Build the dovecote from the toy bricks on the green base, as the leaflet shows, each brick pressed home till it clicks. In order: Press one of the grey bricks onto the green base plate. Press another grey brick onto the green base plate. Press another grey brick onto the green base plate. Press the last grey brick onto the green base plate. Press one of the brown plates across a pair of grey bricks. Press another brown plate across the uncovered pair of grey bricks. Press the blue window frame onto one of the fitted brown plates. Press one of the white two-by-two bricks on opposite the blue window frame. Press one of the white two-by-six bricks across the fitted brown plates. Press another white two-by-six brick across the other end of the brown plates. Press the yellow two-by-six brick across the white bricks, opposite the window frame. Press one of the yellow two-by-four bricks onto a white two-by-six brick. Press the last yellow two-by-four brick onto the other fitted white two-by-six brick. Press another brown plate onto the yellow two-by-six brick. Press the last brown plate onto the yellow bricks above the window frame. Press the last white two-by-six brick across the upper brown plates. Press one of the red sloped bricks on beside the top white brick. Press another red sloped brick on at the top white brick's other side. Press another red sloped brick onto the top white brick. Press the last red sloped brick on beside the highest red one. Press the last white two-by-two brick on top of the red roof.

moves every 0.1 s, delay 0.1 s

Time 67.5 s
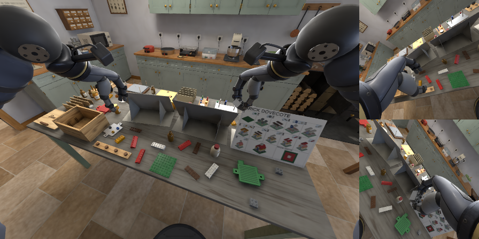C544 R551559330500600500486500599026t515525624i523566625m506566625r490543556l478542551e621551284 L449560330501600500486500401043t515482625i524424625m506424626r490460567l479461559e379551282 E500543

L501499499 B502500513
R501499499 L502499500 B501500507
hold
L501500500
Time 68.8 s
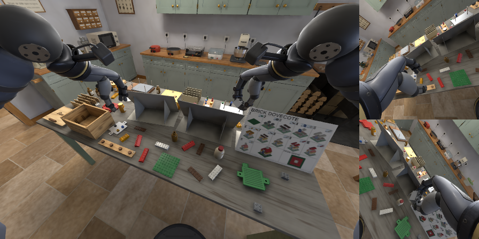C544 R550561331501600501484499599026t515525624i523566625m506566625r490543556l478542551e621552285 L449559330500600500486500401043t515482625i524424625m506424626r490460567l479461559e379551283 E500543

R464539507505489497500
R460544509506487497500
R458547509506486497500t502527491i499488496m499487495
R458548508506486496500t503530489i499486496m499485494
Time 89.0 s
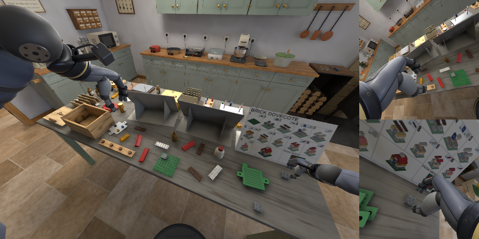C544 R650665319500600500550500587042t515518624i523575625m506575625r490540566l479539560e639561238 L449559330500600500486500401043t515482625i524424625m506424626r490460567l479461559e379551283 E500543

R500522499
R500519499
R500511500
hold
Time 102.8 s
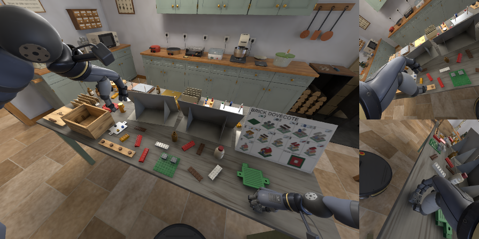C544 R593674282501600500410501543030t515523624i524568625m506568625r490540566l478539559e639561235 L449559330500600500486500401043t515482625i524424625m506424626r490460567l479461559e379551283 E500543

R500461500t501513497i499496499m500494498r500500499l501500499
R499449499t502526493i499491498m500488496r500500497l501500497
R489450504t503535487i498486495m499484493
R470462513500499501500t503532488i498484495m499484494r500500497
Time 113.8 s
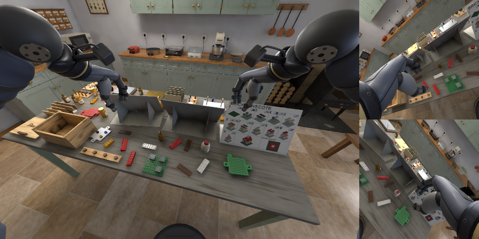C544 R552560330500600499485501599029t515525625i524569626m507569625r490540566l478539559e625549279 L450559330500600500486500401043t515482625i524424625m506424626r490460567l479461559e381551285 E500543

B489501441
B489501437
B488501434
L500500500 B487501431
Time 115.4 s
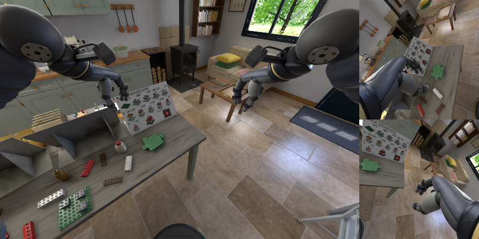C544 R552561330500600499485501599029t515525625i524569626m507569625r490540566l478539559e623549281 L450559330500600500486500401043t515482625i524424625m506424626r490460567l479461559e379551283 E500543

B485502416
B485502418
B485501420
B485501422
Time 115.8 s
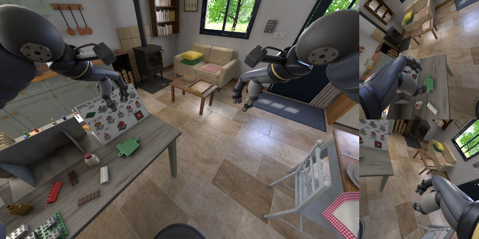C544 R552560330500600500486500599029t515525625i524569626m507569625r490540566l478539559e625549277 L450559330500600500486500401043t515482625i524424625m506424626r490460567l479461559e382551286 E500543

B486501424
B487501426
B488501430
B489501434
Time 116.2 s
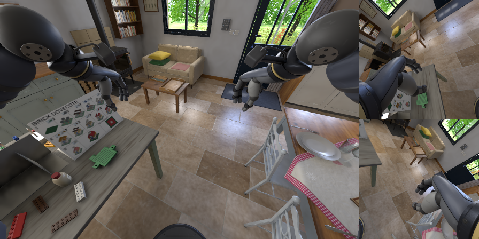C544 R552560330500600500486500599029t515525625i524569626m507569625r490540566l478539559e625549278 L450559330500600500486500401043t515482625i524424625m506424626r490460567l479461559e381551286 E500543

B489501438
R499500500 L499500499 B489501443
B490501447
B492501452
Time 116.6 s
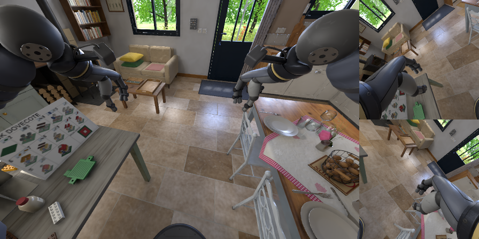C544 R552560330500600500486500599029t515525625i524569626m507569625r490540566l478539559e624549279 L450559330500600500486500401043t515482625i524424625m506424626r490460567l479461559e381551285 E500543

B493501457
L499500501 B493501462
R499500501 B494501467
B495501473
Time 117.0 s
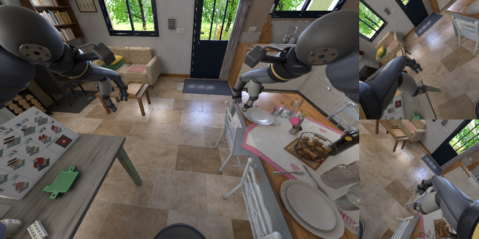C544 R552561330500600500486500599029t515525625i524569626m507569625r490540566l478539559e624549280 L450559330500600500486500401043t515482625i524424625m506424626r490460567l479461559e380551284 E500543

B496501479
R499500500 L499500500 B497501484
R498500501500499499500 L498500500 B499501490
B500501495
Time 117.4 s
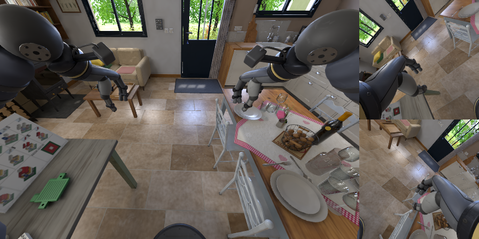C544 R552560330500600500486500599029t515525625i524569626m507569625r490540566l478539559e623549282 L450559330500600500486500401043t515482625i524424625m506424626r490460567l479461559e379551283 E500543

hold
hold
hold
B500500500
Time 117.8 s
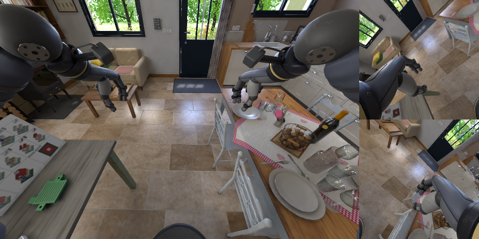C544 R551560331501600500485500599029t515525625i524569626m507569625r490540566l478539559e623549282 L449559330500600500486500401043t515482625i524424625m506424626r490460567l479461559e379551283 E500543

B503500500
B509500500
B516500499
B523500497
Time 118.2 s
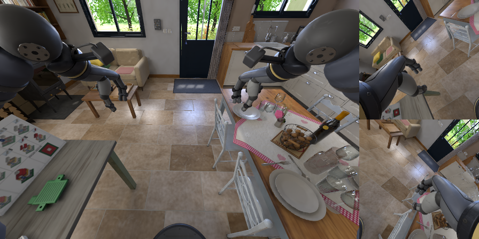C543 R551560331501600500485500599029t515525625i524569626m507569625r490540566l478539559e623549284 L449559330500600500486500401043t515482625i524424625m506424626r490460567l479461559e379551285 E500543

B530500495
B536499494
B542499494
B547499495
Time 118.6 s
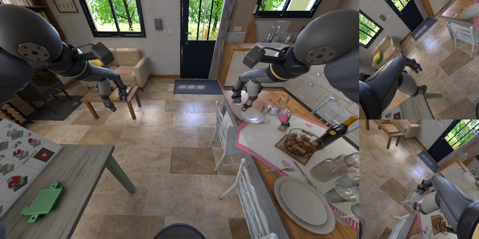C544 R551560331501600500485500599029t515525625i524569626m507569625r490540566l478539559e623549285 L449559330500600500486500401043t515482625i524424625m506424626r490460567l479461559e379551286 E500543

B553499496
B558499496
B562499498
B565499498
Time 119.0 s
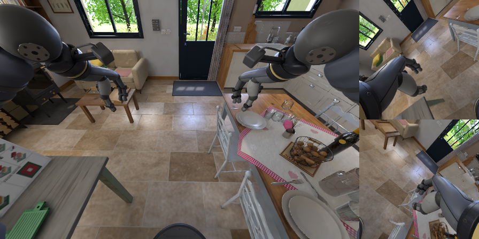C543 R551560331501600500485500599029t515525625i524569626m507569625r490540566l478539559e623549286 L449559330500600500486500401043t515482625i524424625m506424626r490460567l479461559e379551287 E500543

B568499498
B570499499
B572499500
B573499500
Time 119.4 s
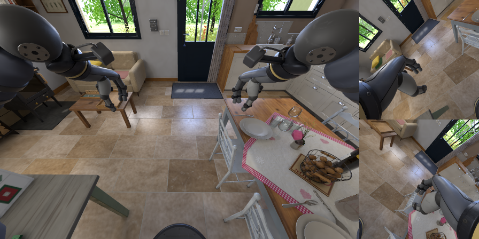C544 R551560331501600500485500599029t515525625i524569626m507569625r490540566l478539559e623549286 L449559330500600500486500401043t515482625i524424625m506424626r490460567l479461559e379551287 E500543

B574500500
B573500500
B572500499
B570499498
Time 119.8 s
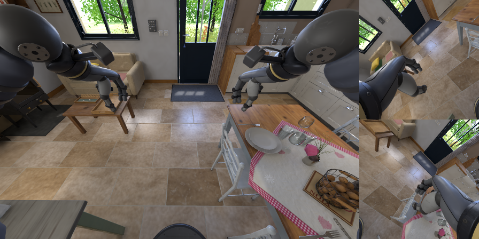C544 R551561330501600500485500599029t515525625i524569626m507569625r490540566l478539559e623549285 L449559330500600500486500401043t515482625i524424625m506424626r490460567l479461559e379551286 E500543

B568500499
B565500500
B561500500
B557500498
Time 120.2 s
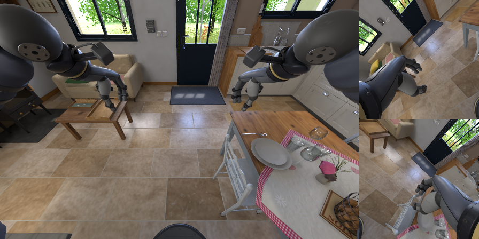C544 R551561330501600500485500599029t515525625i524569626m507569625r490540566l478539559e623549285 L449559330500600500486500401043t515482625i524424625m506424626r490460567l479461559e379551286 E500543

B552500499
B547500499
B541500499
B535500499
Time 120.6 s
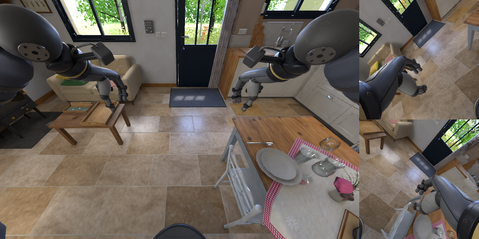C544 R551561330501600500485500599029t515525625i524569626m507569625r490540566l478539559e623549281 L449559330500600500486500401043t515482625i524424625m506424626r490460567l479461559e379551282 E500543

B528500500
B522500500
B515500500
B508500500
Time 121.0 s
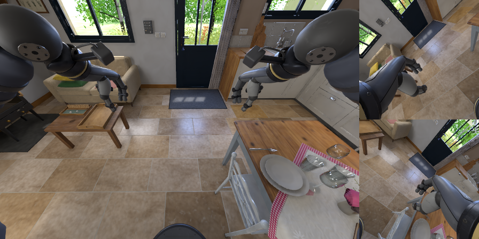C544 R551561330501600500485500599029t515525625i524569626m507569625r490540566l478539559e623549282 L449559330500600500486500401043t515482625i524424625m506424626r490460567l479461559e379551283 E500543

B504500501
B505500506
B510500513
B516500521
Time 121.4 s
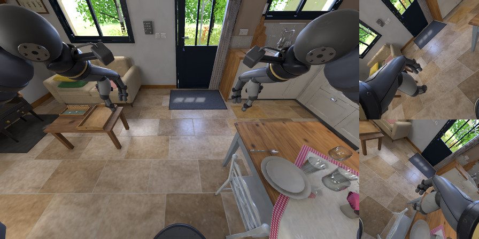C543 R551560331500600500485500599029t515525625i524569626m507569625r490540566l478539559e622549284 L449559330500600500486500401043t515482625i524424625m506424626r490460567l479461559e378551284 E500543

B522500528
B528501535
R498501502 L498501501 B533501541
R498500501 L498500500 B538501546
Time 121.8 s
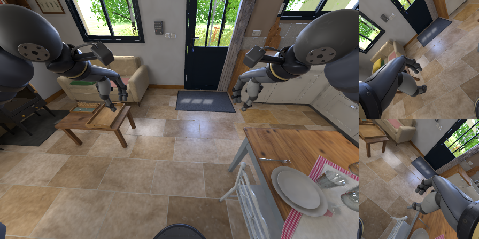C544 R551560331500600500485500599029t515525625i524569626m507569625r490540566l478539559e621549286 L449559330500600500486500401043t515482625i524424625m506424626r490460567l479461559e378551283 E500543

B542502552
B547502559
B551503563
B555503567
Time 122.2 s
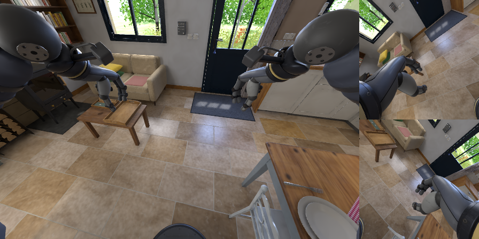C543 R551560331500600500485500599029t515525625i524569626m507569625r490540566l478539559e621549289 L449559330500600500486500401043t515482625i524424625m506424626r490460567l479461559e377551283 E500543

L498501501 B559504571
B562504574
R498500501 B564505578
B566505581
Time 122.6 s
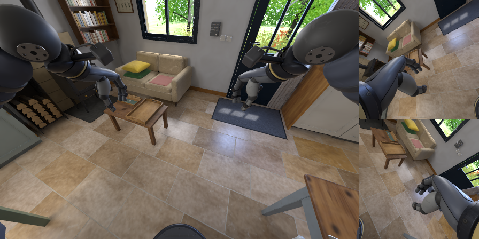C544 R551560331500600500485500599029t515525625i524569626m507569625r490540566l478539559e622549282 L449559330500600500486500401043t515482625i524424625m506424626r490460567l479461559e378551283 E500543

B568505582
B569505583
B570506585
L498500499 B570506586
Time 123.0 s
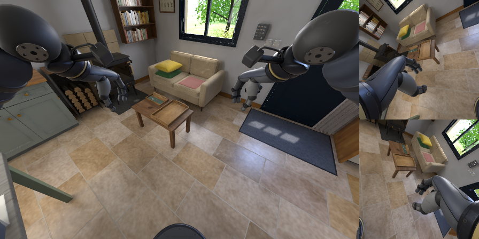C544 R551561331500600500485500599029t515525625i524569626m507569625r490540566l478539559e622549282 L449559330500600500486500401043t515482625i524424625m506424626r490460567l479461559e378551282 E500543

B570506584
B569506582
B568505581
B567505579
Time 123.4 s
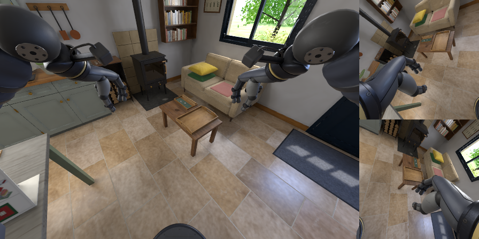C544 R551561331500600500485500599029t515525625i524569626m507569625r490540566l478539559e620549289 L449559329500600500486500401043t515482625i524424625m506424626r490460567l479461559e377551282 E500543

B565505578
B562505576
B558505571
B555504566
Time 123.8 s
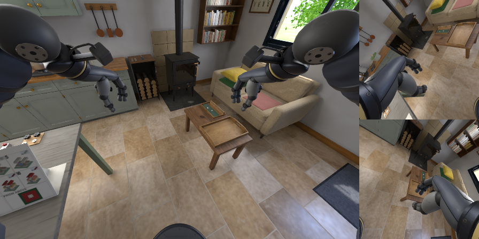C544 R551561331500600500485500599029t515525625i524569626m507569625r490540566l478539559e620549288 L449559329500600500486500401043t515482625i524424625m506424626r490460567l479461559e377551281 E500543

B552504560
L501499498 B548503556
B543503551
R500499498 B538503546
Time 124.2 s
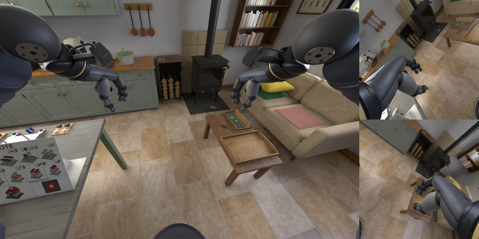C544 R551561331501600500485500599029t515525625i524569626m507569625r490540566l478539559e621549287 L449559329500600500486500401043t515482625i524424625m506424626r490460567l479461559e378551282 E500543

B533502540
L499499498 B528502531
R501499497 B523502524
L502499498 B517501518
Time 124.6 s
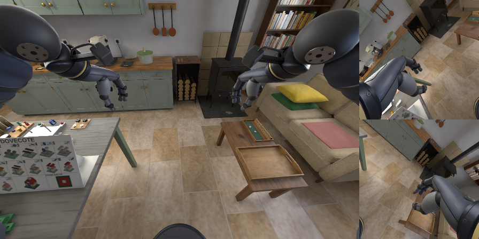C544 R551560331501600500485500599029t515525625i524569626m507569625r490540566l478539559e622549284 L449559330501600500486500401043t515482625i524424625m506424626r490460567l479461559e379551282 E500543

R502500498 B511501511
L502499498 B506501506
B503501503
B505501502
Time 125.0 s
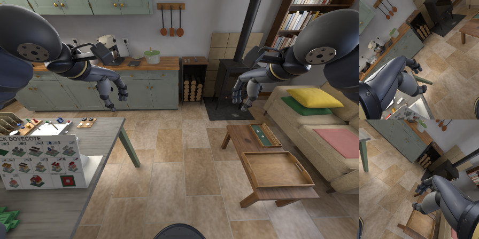C544 R551561330501600500485500599029t515525625i524569626m507569625r490540566l478539559e623549282 L449559330500600500486500401043t515482625i524424625m506424626r490460567l479461559e379551283 E500543

B509501502
B515501500
B520501497
B525501495
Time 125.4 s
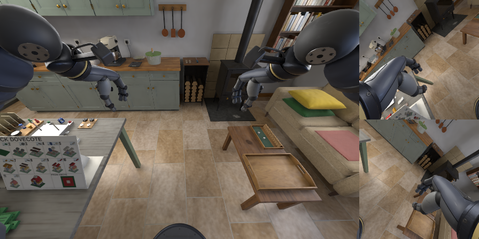C543 R551560331501600500485500599029t515525625i524569626m507569625r490540566l478539559e623549283 L449559330500600500486500401043t515482625i524424625m506424626r490460567l479461559e379551284 E500543

B530500493
B535500491
B539500490
B543500491
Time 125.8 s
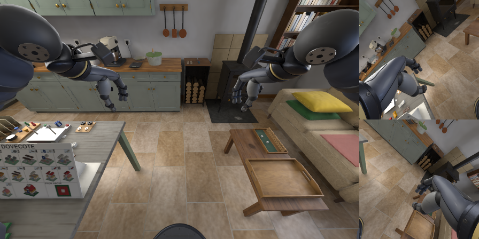C543 R551560331501600500485500599029t515525625i524569626m507569625r490540566l478539559e623549285 L449559330500600500486500401043t515482625i524424625m506424626r490460567l479461559e379551286 E500543

B548499490
B552499490
B555499492
B559499494
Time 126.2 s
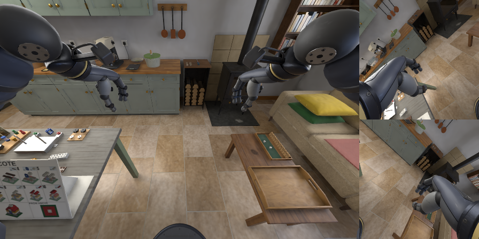C544 R551560331501600500485500599029t515525625i524569626m507569625r490540566l478539559e623549285 L449559330500600500486500401043t515482625i524424625m506424626r490460567l479461559e379551286 E500543

B562498494
B565498494
B567498496
B569498498
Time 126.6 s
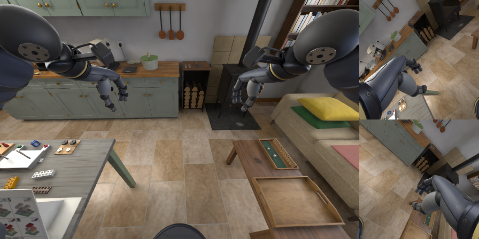C544 R551560331501600500485500599029t515525625i524569626m507569625r490540566l478539559e623549286 L449559330500600500486500401043t515482625i524424625m506424626r490460567l479461559e379551287 E500543

B571498499
B573499501
B574499502
B575499501
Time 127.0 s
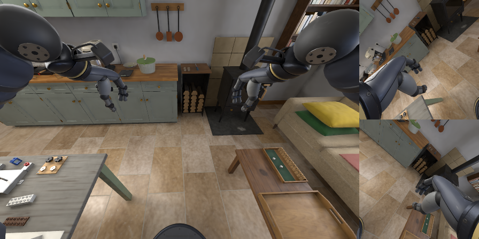C544 R551560331501600500485500599029t515525625i524569626m507569625r490540566l478539559e623549286 L449559330500600500486500401043t515482625i524424625m506424626r490460567l479461559e379551287 E500543

B575499500
B575499501
B575499501
B575499501
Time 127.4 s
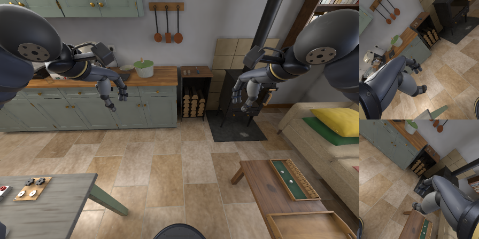C544 R551561330501600500485500599029t515525625i524569626m507569625r490540566l478539559e623549286 L449559330500600500486500401043t515482625i524424625m506424626r490460567l479461559e379551287 E500543

B574499501
B573500501
B571500501
B569500500
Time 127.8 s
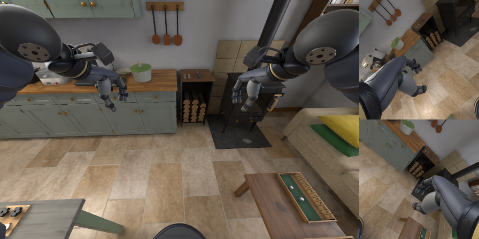C544 R551561330501600500485500599029t515525625i524569626m507569625r490540566l478539559e623549286 L449559330500600500486500401043t515482625i524424625m506424626r490460567l479461559e379551286 E500543

B567499499
B565499499
B562500500
B558500501
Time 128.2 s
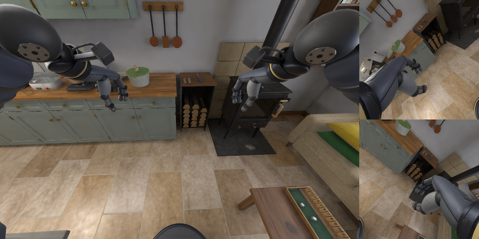C544 R551561330501600500485500599029t515525625i524569626m507569625r490540566l478539559e623549285 L449559330500600500486500401043t515482625i524424625m506424626r490460567l479461559e379551286 E500543

B555500500
B551500500
B547500500
B543500499
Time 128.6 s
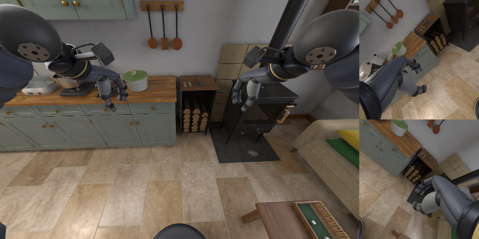C544 R551561330501600500485500599029t515525625i524569626m507569625r490540566l478539559e623549284 L449559330500600500486500401043t515482625i524424625m506424626r490460567l479461559e379551285 E500543

B539500499
B535500500
B530500500
B525500500
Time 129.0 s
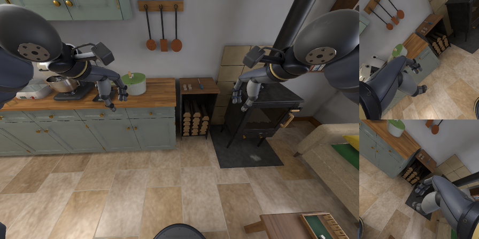C544 R551561330501600500485500599029t515525625i524569626m507569625r490540566l478539559e623549282 L449559330500600500486500401043t515482625i524424625m506424626r490460567l479461559e379551282 E500543

B520500500
B515500499
B510500499
hold
